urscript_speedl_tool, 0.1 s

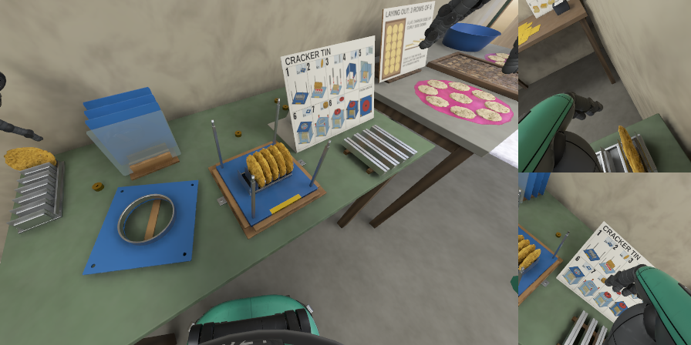R 331 104 333, -1 100 0, -59 -1 81, 96, tips 15 -12 123, 21 106 124, 4 106 125, -13 107 122, -28 104 102. L -651 350 350, -12 97 19, 83 -1 56, 96, tips 15 18 120, 21 -110 122, 4 -112 122, -12 -113 119, -28 -110 98. Base. Head -7 42. Camera 474, 2 78 62, 100 -2 0

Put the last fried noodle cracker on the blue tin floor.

speedl(in_tool([0.000, 0.000, 0.000, 0.00, 0.00, 0.00]), a=5) # right
rq_move(0) # right
set_thumb([0.000, 0.000, 0.000]) # right
set_index([0.000, 0.000, 0.000]) # right
set_middle([0.000, 0.000, 0.000]) # right
set_ring([0.000, 0.000, 0.000]) # right
set_little([0.000, 0.000, 0.000]) # right
speedl(in_tool([-0.002, 0.009, 0.115, 0.01, 0.00, -0.04]), a=5) # left
rq_move(0) # left
set_thumb([0.000, 0.000, 0.000]) # left
set_index([0.000, 0.000, 0.000]) # left
set_middle([0.000, 0.000, 0.000]) # left
set_ring([0.000, 0.000, 0.000]) # left
set_little([0.000, 0.000, 0.000]) # left
set_base([0.000, 0.000, 0.00])
set_head([0.00, 0.00])
